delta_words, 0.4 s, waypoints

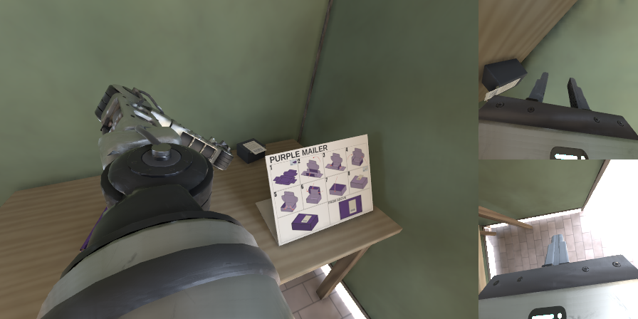R 448 370 -141, 46 87 19, 38 0 -92, 0. L -105 404 652, -23 35 91, -65 -75 12, 39. Base. Head 68 36. Camera 1350, 0 59 81, 100 0 0

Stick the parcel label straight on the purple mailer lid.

R right 0 L right 65 down 22 away 15 tipaway 2 cw 33 tipleft 17 B500500500
